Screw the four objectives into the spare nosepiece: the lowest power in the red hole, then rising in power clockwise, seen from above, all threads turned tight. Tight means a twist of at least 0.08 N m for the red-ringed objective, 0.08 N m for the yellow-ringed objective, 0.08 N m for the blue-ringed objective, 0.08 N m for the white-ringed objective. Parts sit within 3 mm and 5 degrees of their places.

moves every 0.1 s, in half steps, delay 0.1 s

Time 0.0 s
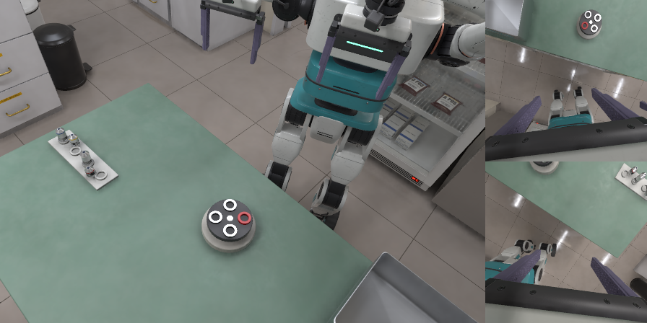C551 R507641460500600500405500532128e485587531 L576623411500600500405500532128e649572410

hold
B504500497
B514500489
B527500479
B540499470
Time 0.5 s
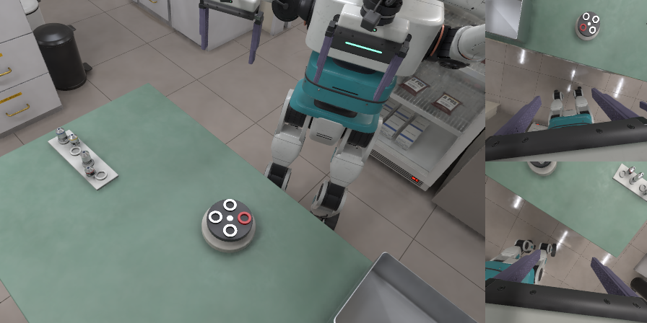C551 R504641458500600500406500535128e484587530 L572622407500600500406500535128e645572403

B550498463
R498502500 B556498458
B559498456
L498500502 B559497456
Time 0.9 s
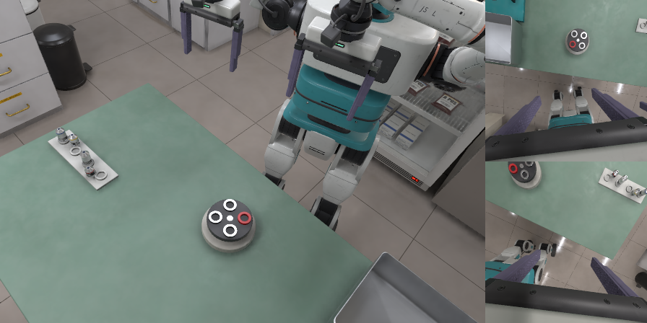C551 R492641451500600500411500545128e481587525 L554623392500600500411500545128e629572384

B555497458
B549498462
B539499469
B527500479
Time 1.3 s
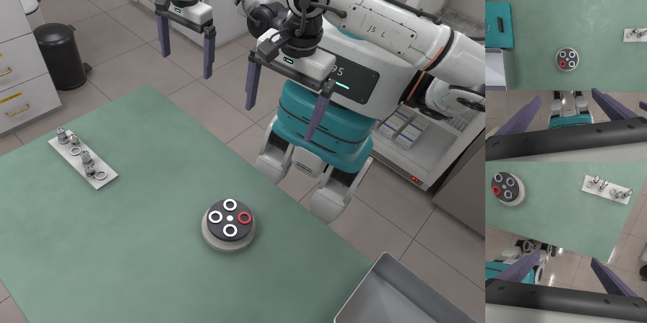C551 R478642443500600500417500556128e476587518 L531623378500600500417500556128e604572359

R502498502 L504498502 B514500489
L504498502
R502498502
hold
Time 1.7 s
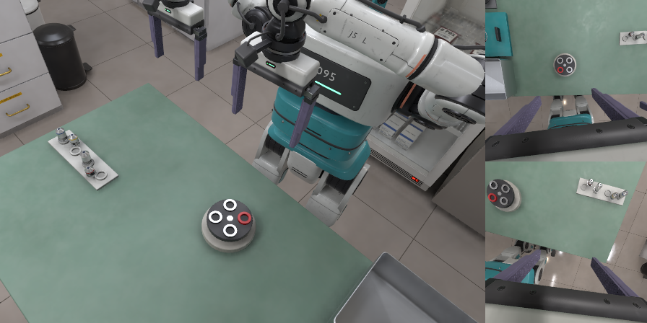C551 R475641442500600500419500558128e475587516 L527623375500600500419500558128e596572352

R500500498
hold
hold
hold
hold
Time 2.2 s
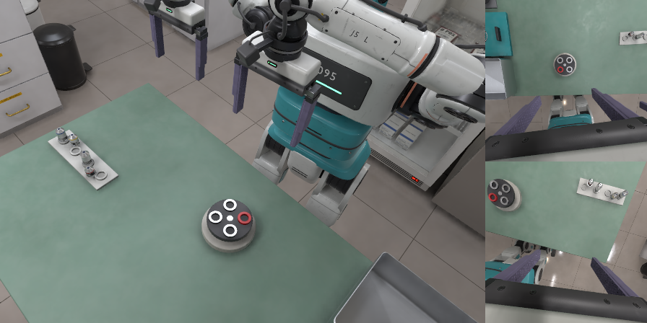C551 R475641442500600500419500558128e475587516 L527623375500600500419500558128e596572352

R498500500
R496500500498504498500
R492500500496510496500
R488502498494514496500
R484502498492518494500e500518512
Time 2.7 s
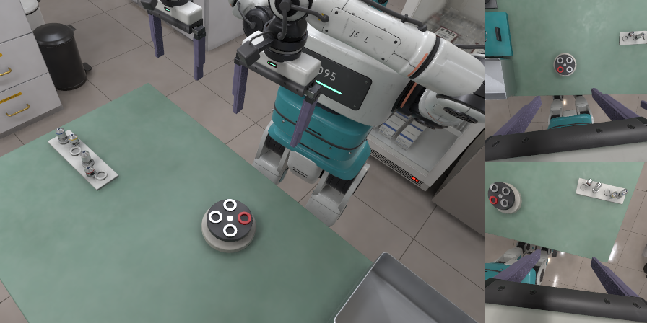C551 R474641442501600498421502561128e474588517 L527623375500600500419500558128e596572352

R480504498492522492500e500520514
R478504498490524492500e496528514
R476508496490528490500e494534514
R474510494490530486500
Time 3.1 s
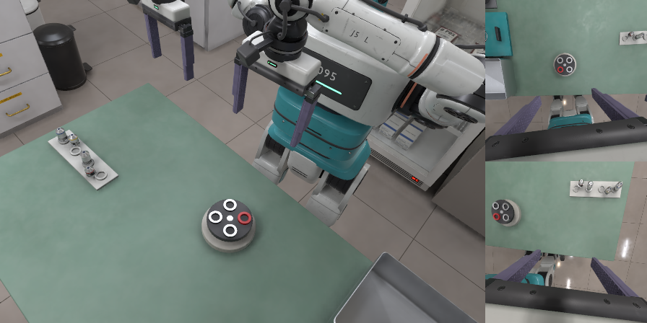C551 R470642442506599491432511573128e474594520 L527623375500600500419500558128e596572352

R472514492490532484500
R470518490490534482500e486550506
R470522486492534482500e482554500
R472526480494532480500e480554494
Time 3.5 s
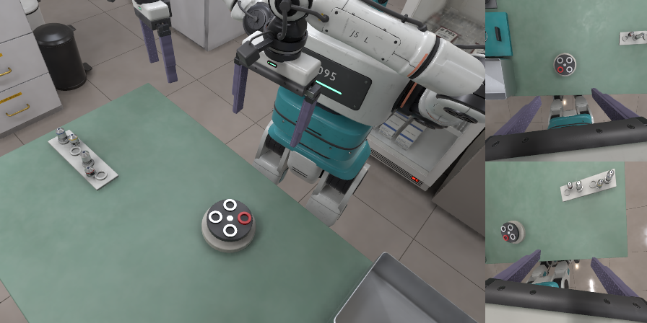C551 R463645440515597480455525586128e472604522 L527623375500600500419500558128e596572352

R476528476496532478500e478554488
R476530470498532478500e476548480
R478532464500530478500e472544472
R481534458504528480500
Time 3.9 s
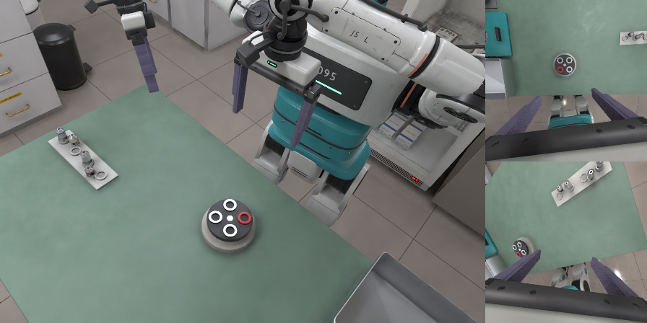C551 R457651435525592471483534593128e467615520 L527623375500600500419500558128e596572352

R485534454506526482500e471538458
R485534452510524484500e471526454 Le502498500
R487530450512522486500e471514450
R485528444516524490500e471506440 Le500498502
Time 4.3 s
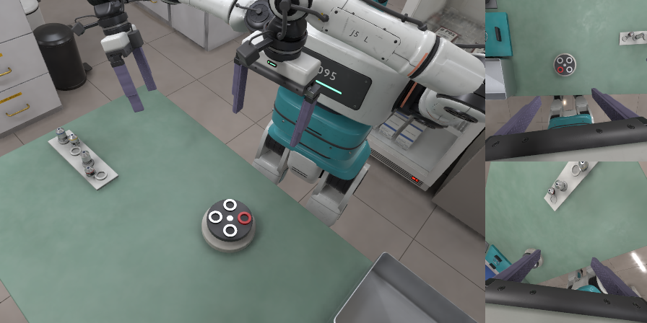C551 R454659425533589470506530595128e461623511 L527623375500600500419500558128e596572352

R485526448518522494500e473498442
R485520454518520498500e479490444 Le500498502
R483516458520520502500e481480446 Le500498504
R479510462520520506500e485474448 Le498508498
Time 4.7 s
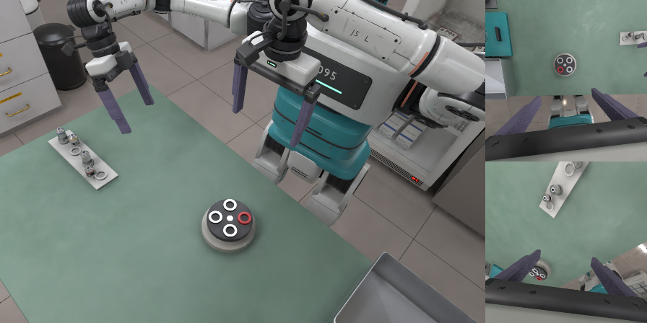C551 R451664414534591476524516596128e455623497 L527623375500600500419500558128e597571353

R476506468518520510500e489472452
R472500474518522512500e493468458
R468496480518522514500e497458462
R466490484516520516500e499460464
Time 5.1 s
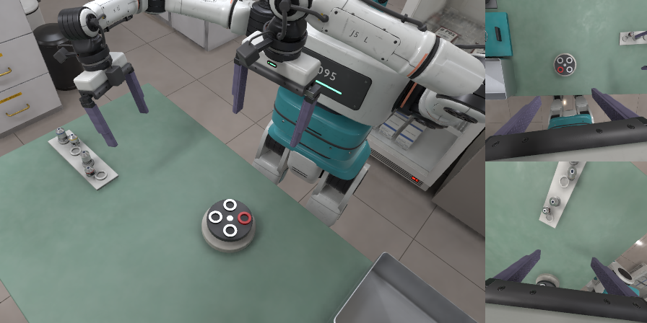C551 R446666406526596486539503592128e452617486 L527623375500600500419500558128e596572352

R466486488514520516500e502464470
R466484494512520516500e504462476
R466482498510518516500e506464482
R468482498508516516500e506470484
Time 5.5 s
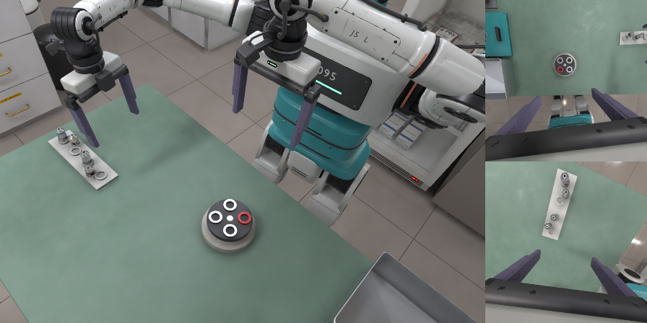C551 R438663404513599494553498585128e452608478 L527623375500600500419500558128e596572352

R474484500506512514500e506472488
R478486502506510510500
R484488502504508508500
R490492500502506504500
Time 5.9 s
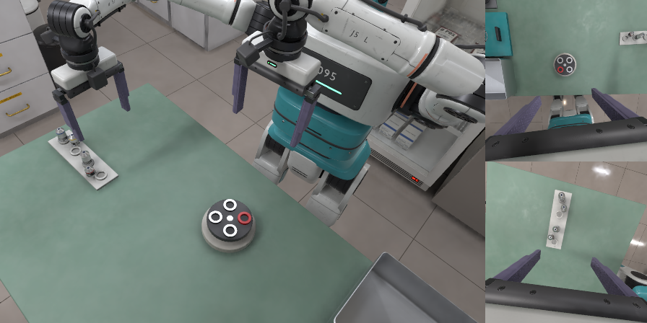C551 R431659404502600499562499578128e454602475 L527623375500600500419500558128e596572352

hold
hold
hold
R500500500500500502500
R498502500500498502460 L504500498
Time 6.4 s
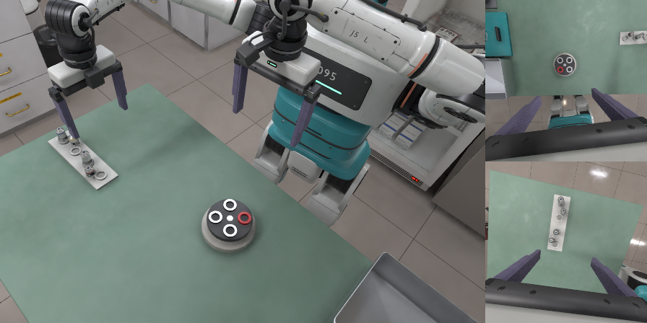C551 R431658404500600500564500577128e454601475 L527623375500600500419500558128e596572352

R494512496502494500460 L518500488
R488526490502492498460 L534500476
R482538482502490498460 L551500459
R476550478502488498460e498510466 L569500447
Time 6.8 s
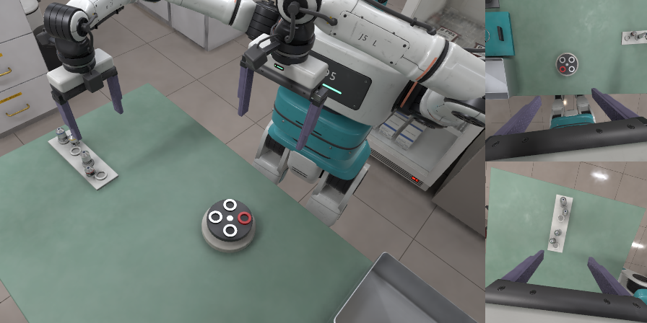C551 R429661403500600501561499579100e454602473 L531623373500600500419500558128e600572350

R470562474502486498460e499512458 L585500437
R468566470502486498460e499524452 L597500431e598518467
R470560474502486498469e499528454 L601500427e602522473
R476548480502488498500 L601498427e598528477
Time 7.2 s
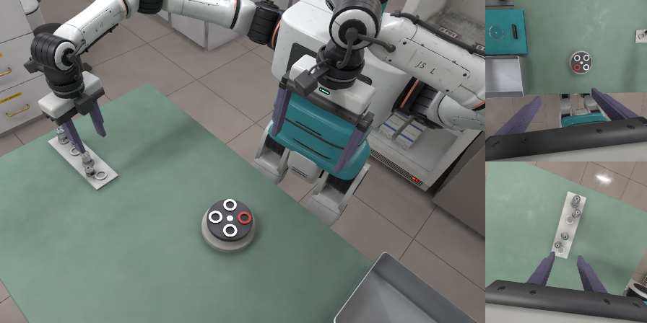C551 R423674397503600503552496585048e453606463 L549623359499600500419499558128e620576341

R482536484500490498500 L601500427e598526489
R488526488500490500500 L597500429e594520503
R492516494500494500500 L583498439e578514509
R494508496500496500500 L567498451e560508511
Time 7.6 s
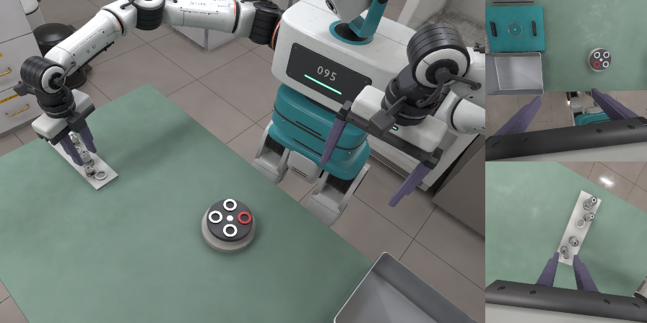C551 R419683394504600505545494589036e454611455 L571623343499600500419499558128e642582339

L548500465e540506509
R498504500 L532500478
L516500490
hold
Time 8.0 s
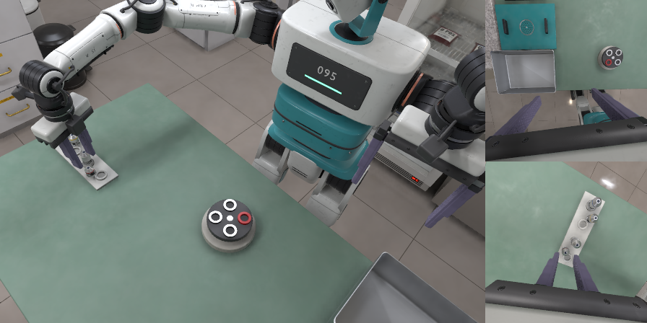C551 R418684393504600505543494590036e454611454 L583623335500600500419499558128e652584341

hold
R500514500
R498528502498500498500
R500542502496500498500
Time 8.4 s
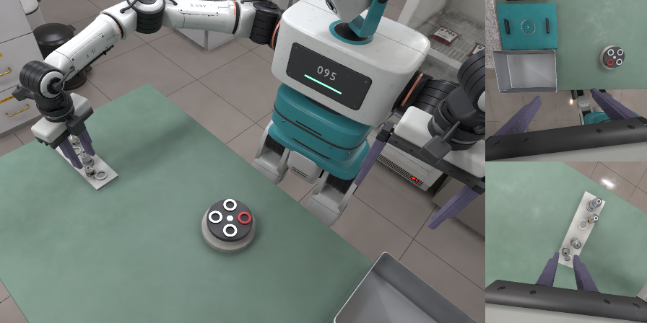C551 R418685393504600505543494590036e454612454 L583623335500600500419500558128e653584341

R502548500494500498500
R504542500
R502530500498500498500 L500500498
R502520498
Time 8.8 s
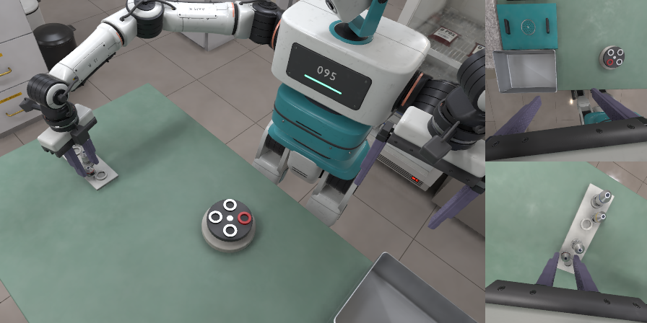C551 R418695394506600502543496590036e453616455 L583623335500600500419500558128e653584341

R502512500 L500500500
R500504500
hold
hold
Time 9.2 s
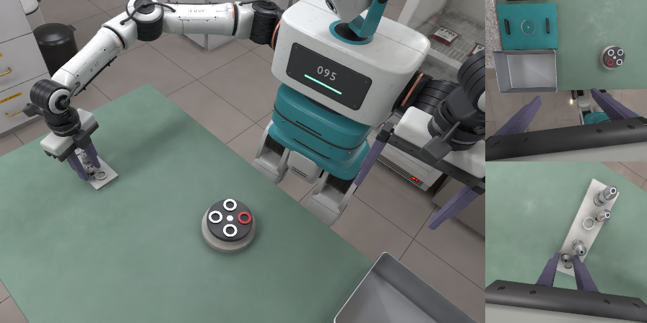C551 R418698394506600501543496590036e453618455 L583623335500600500419500558128e653584341

hold
R500500500498500500464
hold
hold
hold
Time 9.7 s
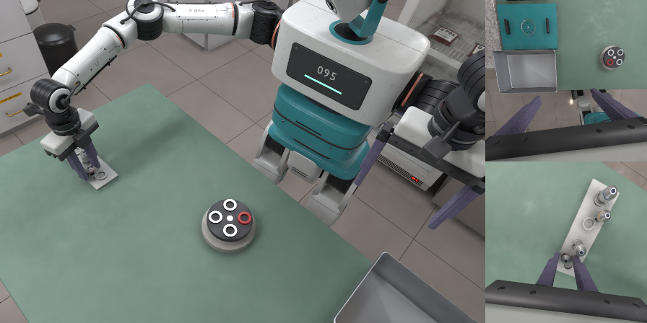C551 R418698394506600501543497590028e453618456 L583623335500600500419500558128e653584341

hold
hold
R500494500
R500484500
R502466498
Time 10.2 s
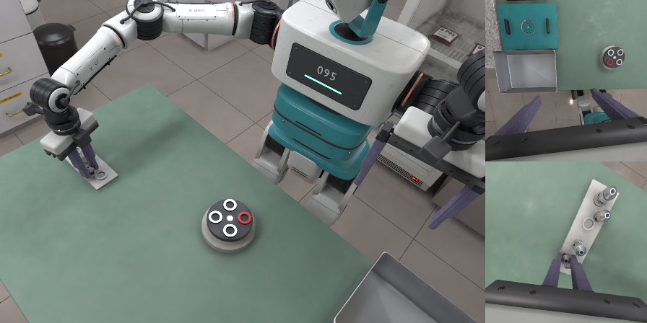C551 R418697394506600501543497590022e453617456 L583623335500600500419500558128e653584341

R502450500
R518442496500486500500
R548446485498460500500
R576458475498442500500
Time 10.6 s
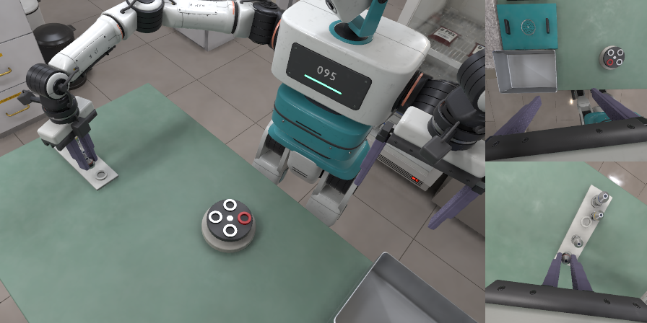C551 R421686392506600500535498594022e453613458 L583623335500600500419500558128e653584341

R596472469498436500500
R606484465496434500500e504480498
R610490464496436500500
R612492464498436500500
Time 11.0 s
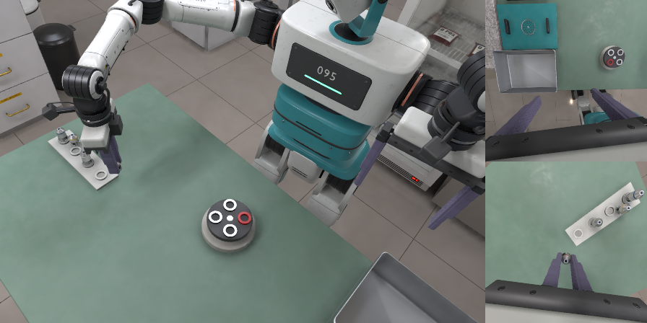C551 R443681385504600501486500599022e453609459 L583623335500600500419500558128e653584341

R611492462498436500500
R609492462498436498500
R610492464498436498500
R610494464498436500500e519486450
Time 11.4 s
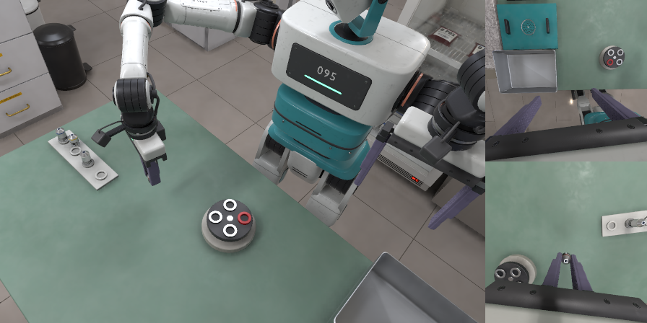C551 R468679377503600501440501580022e455607452 L583623335500600500419500558128e652584341

R609492462496436500500
R609490462498436500500
R610492464498438500500 L500500500
R610494464498438500500
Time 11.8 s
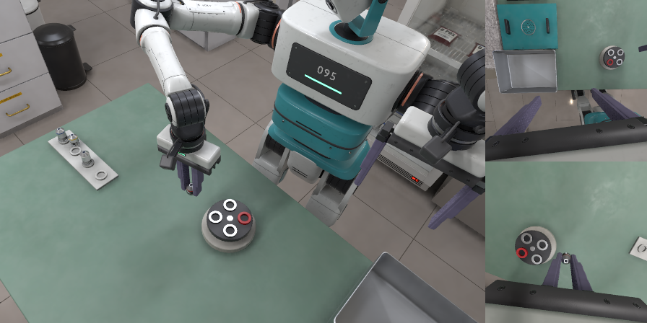C551 R492677369502600501409501541022e461604440 L583623335500600500419500558128e653584341

R609492462498436500500e547492431
R600494467498436500500e549492437
R584496471498436502500
R562506479498440500500
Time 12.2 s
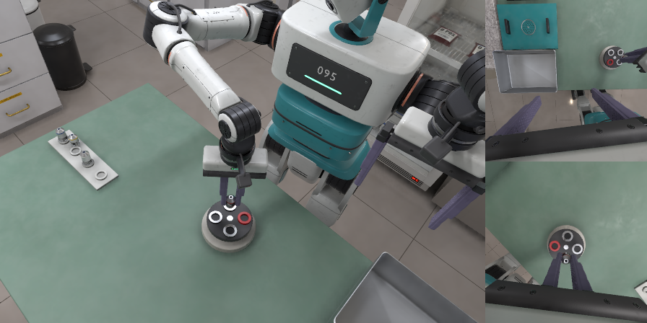C551 R516676362501600501400501492022e471603425 L583623335500600500419500558128e652584341

R538518487498448500500
R518522494498460500500
R506518498500474500500
R500510500500486500500
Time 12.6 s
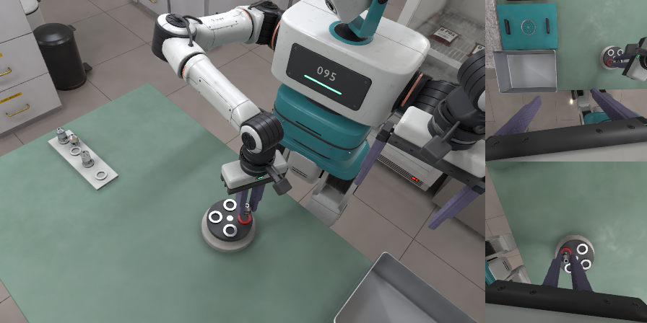C551 R523679359500600500410500457022e476606418 L583623335500600500419500558128e652584341

R498506500
hold
R500500500
hold
hold
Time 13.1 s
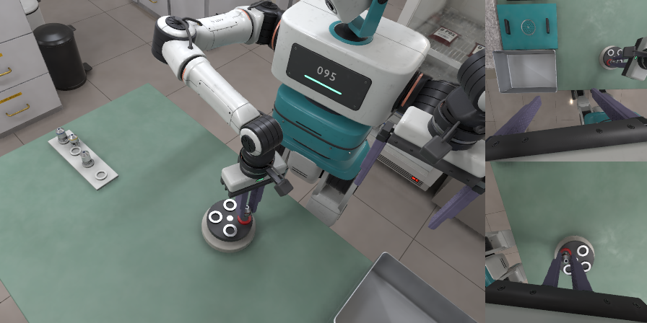C551 R523680359500600500411500454022e476607418 L583623335500600500419500558128e652584341

R500510502
R500522504
R498524504
R500518500
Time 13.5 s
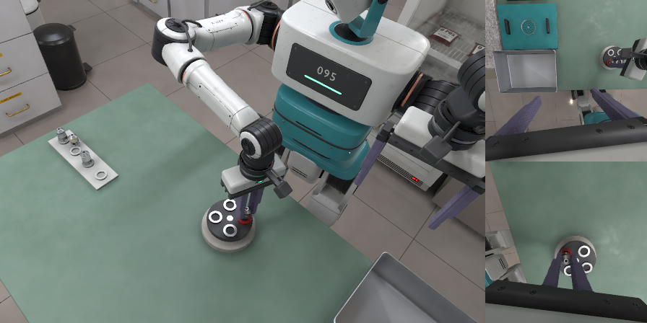C551 R523683360500600500411500454022e476608418 L583623335500600500419500558128e652584341

R502514500
R500510500
R498508500
R500506502500508500500
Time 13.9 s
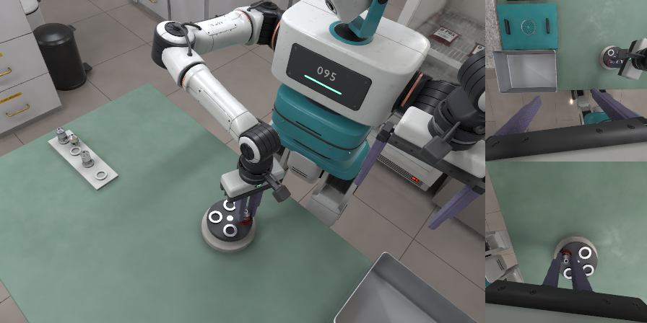C551 R523686360500600500411500454022e476610418 L583623335500600500419500558128e652584341

R500506502500548500500
R498506500500590500500e502490500
R498506500500608500500
R498506500500612500500
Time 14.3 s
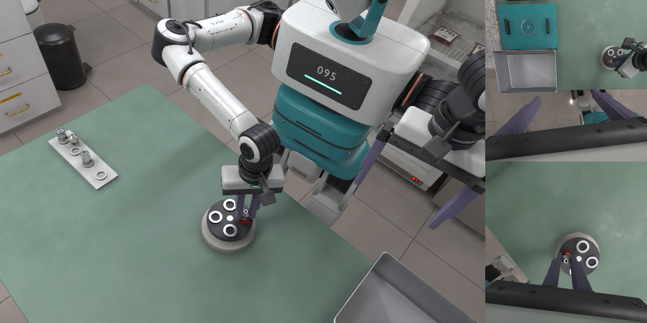C551 R523686360500600500400500498022e476609418 L583623335500600500419500558128e653584341

R498506502500612500500e504486500
R498506502500612500500
R498506502500614500500
R498506502500614500500
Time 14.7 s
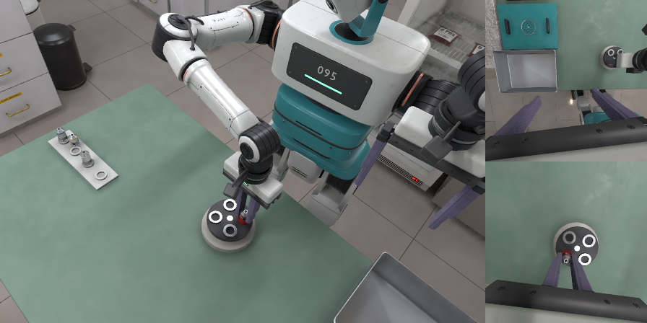C551 R523686360500600500433500575022e477606418 L584623335500600500419500558128e653584341

R498506502500612500500e506484500
R498506502500612500500
R498506502500612500500
R498506502500612500500
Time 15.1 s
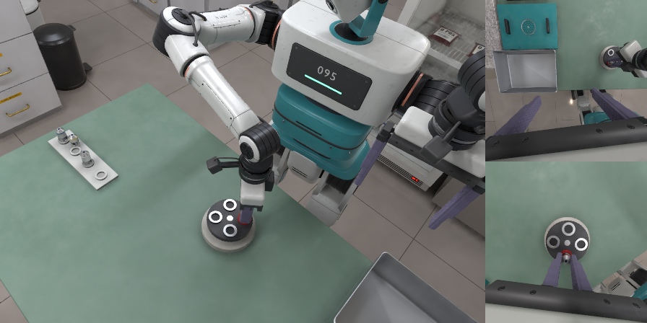C551 R523686360500600500513500599022e478602418 L583623335500600500419500558128e653584341

R498506504500612500500e508478502
R498506504500614500500
R498506504500614500500
R498506504500612500500
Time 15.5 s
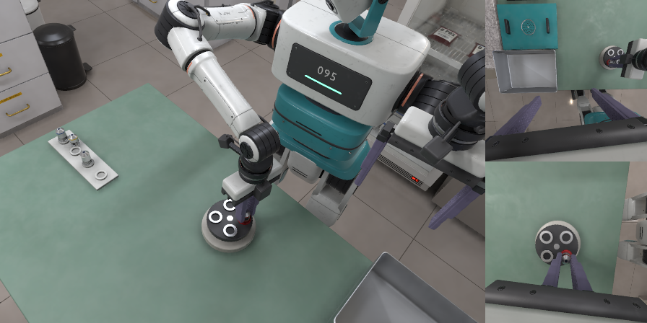C551 R523686360500600500584500554022e480598418 L584623335500600500419500558128e652584341

R498506504502612500500
R498506504502612500500e516476498
R498506504502612500500
R500506504502612500500
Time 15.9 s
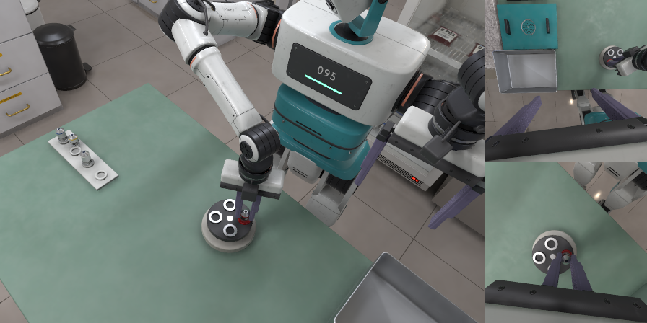C551 R523686360500600499596500472022e482593418 L583623335500600500419500558128e652584341

R500506504502614500500
R500506504502614500500
R500506504500612500500e526472498
R500506504500612500500
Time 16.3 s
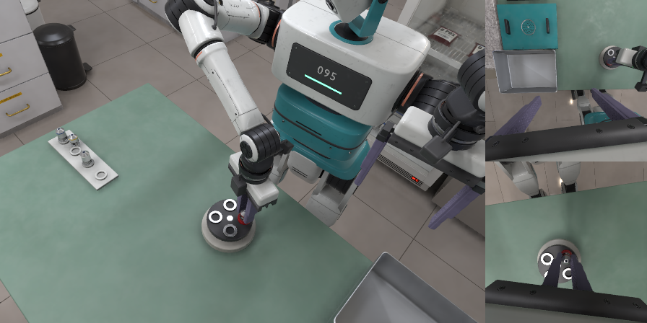C551 R523686360500600499532499405022e488586418 L583623335500600500419500558128e653584341

R500506502502612500500
R500506502502604500500
R500506502500566500500
hold
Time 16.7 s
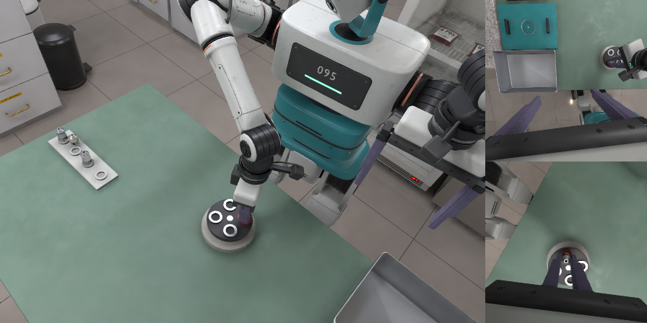C551 R523686360500600500465500406022e492582418 L583623335500600500419500558128e653584341

hold
hold
R500506502500500500514
hold
hold
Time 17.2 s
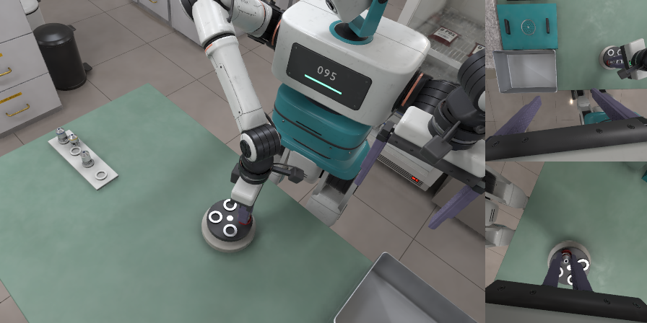C551 R523686360500600500461499408022e493581418 L583623335500600500419500558128e653584341

hold
hold
hold
R500498500500492500500
R498496500500478500500
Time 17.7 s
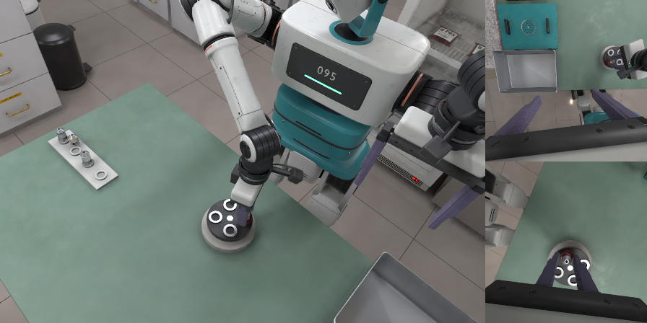C551 R523687360500600500461500408036e493582418 L583623335500600500419500558128e653584341

R498496500500452500500
R500498500500420500500
R500500500500400500500
R500500500500396500500
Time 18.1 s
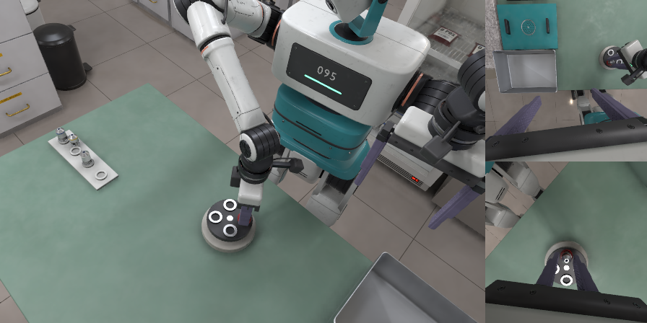C551 R523686360500600500498500400036e490584418 L583623335500600500419500558128e653584341

R500500500502396500500
R500500500500396500500e484520500
R500502500500394500500
R500502500500394500500
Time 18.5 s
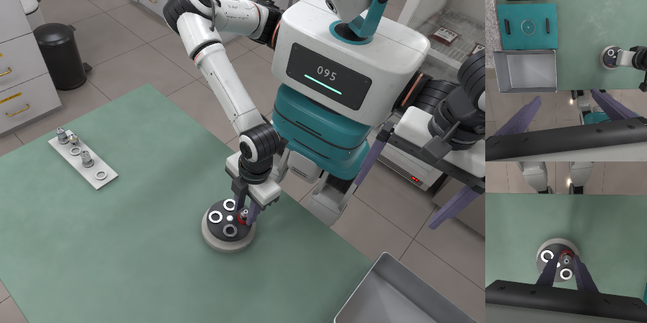C551 R523686360500600500571500430036e485590418 L583623335500600500419500558128e653584341

R498500500500396500500
R500500500500396500500
R500500500500396500500
R500500500500396500500
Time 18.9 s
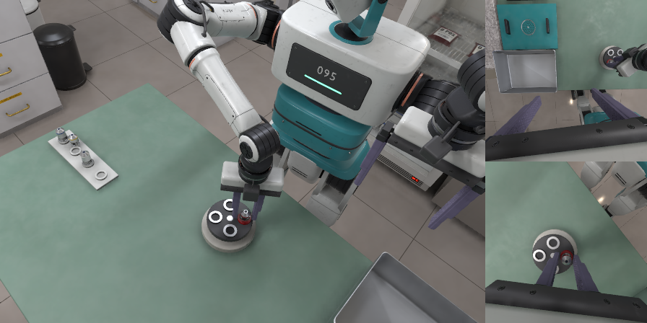C551 R523686360500600500600500504036e481595418 L583623335500600500419500558128e653584341

R500500500500394500500e492516500
R500500500500394500500
R502500500500396500500
R500500500502396500500
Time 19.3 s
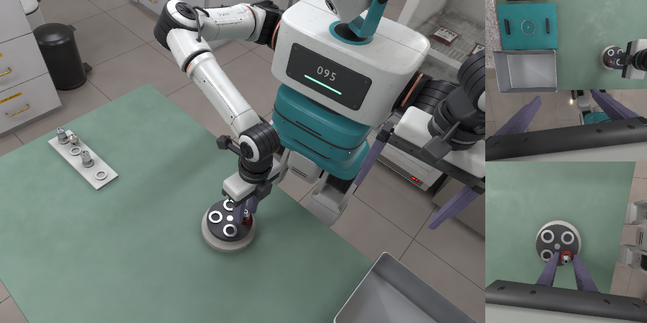C551 R523686360500600500566500575036e479599418 L583623335500600500419500558128e652584341

R500500500502394500500e494514500
R500500500500394500500
R500502500500396500500
R500502500500396500500
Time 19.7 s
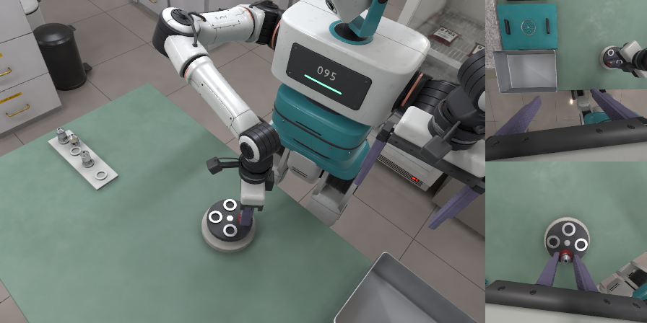C551 R523686360500600500491500600036e477603418 L583623335500600500419500558128e653584341

R500500500500396500500e496510500
R500500500500394500500
R500500500500394500500
R500500500500396500500
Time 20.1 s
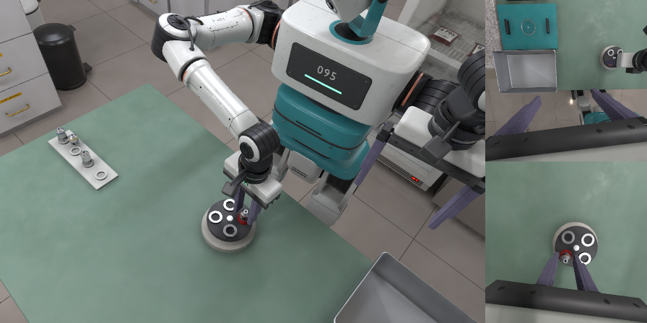C551 R523686360500600500421500562036e476606418 L583623335500600500419500558128e653584341

R500500500500420500500
R500500502500462500500
R500500500
hold
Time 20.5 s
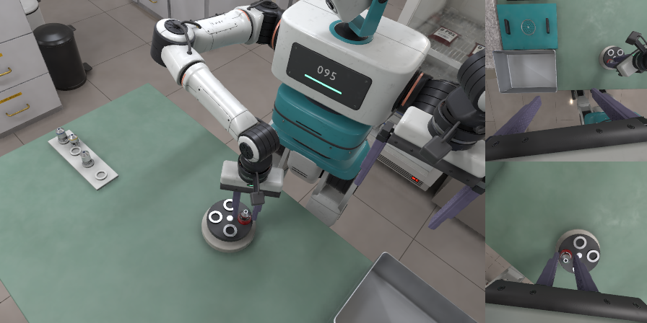C551 R523686360500600500400500510036e475609418 L583623335500600500419500558128e653584341

hold
R500500500500500502464
hold
hold
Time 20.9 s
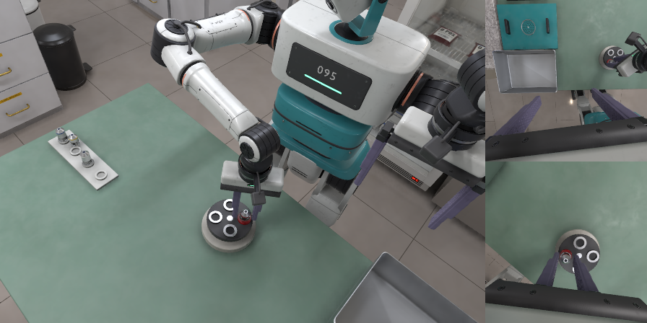C551 R523686360500600500400500509034e476609418 L583623335500600500419500558128e653584341

hold
hold
hold
R498500500500526500500
R498500500500570500500e504486500
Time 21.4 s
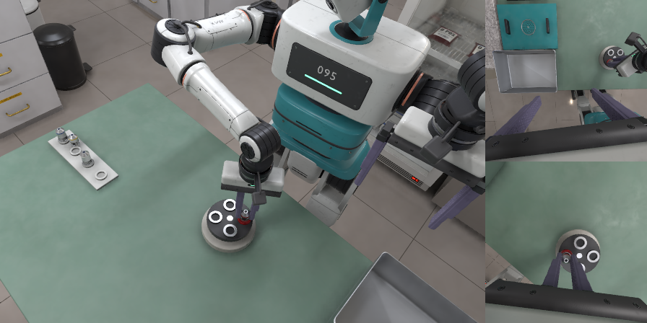C551 R523686360500600500400500509022e476609418 L583623335500600500419500558128e653584341

R498500500500598500500
R498500500500608500500
R498500500500610500500
R498500500500610500500e504482502
